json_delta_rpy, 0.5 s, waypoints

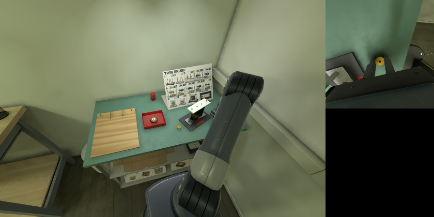R 418 -372 836, -1 0 -100, -95 -32 0, 25. Base. Head -16 46. Camera 18 130 1543, 67 -19 -72, -28 -96 0

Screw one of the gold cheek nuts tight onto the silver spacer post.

{"arm": {"position": {"x": -0.2, "y": -0.2, "z": 92.3}, "rotation": {"roll": -0.2, "pitch": -0.1, "yaw": 4.9}, "grip": 0.15}, "head": {"pan": -0.2, "tilt": -0.1}}
